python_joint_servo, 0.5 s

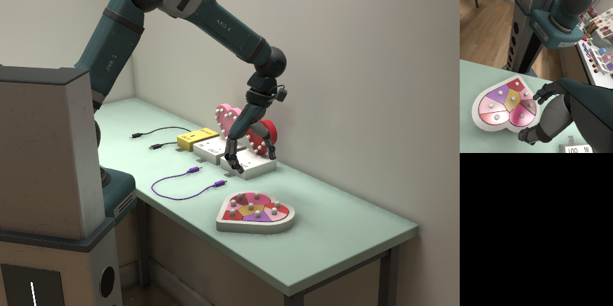R joints 48 25 105 70 -159, 322 -326 125, 1 -33 -94, -40 86 -31, 66, tips 15 6 124, 24 87 125, 7 88 125. Torso joints 558. Base. Camera -1164 -742 775, 88 28 -38, 29 -96 -3
arm.servo_j([0.833, 0.436, 1.830, 1.228, -2.780])
arm.gripper.move(0.066)
arm.move_thumb(0.015, 0.006, 0.124)
arm.move_index(0.024, 0.087, 0.125)
arm.move_middle(0.007, 0.088, 0.125)
torso.move(0.558)
base.move(0.000, 0.000, 0.000)

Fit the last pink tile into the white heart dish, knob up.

arm.servo_j([0.831, 0.398, 1.808, 1.291, -2.777])
arm.gripper.move(0.067)
arm.move_index(0.024, 0.088, 0.125)
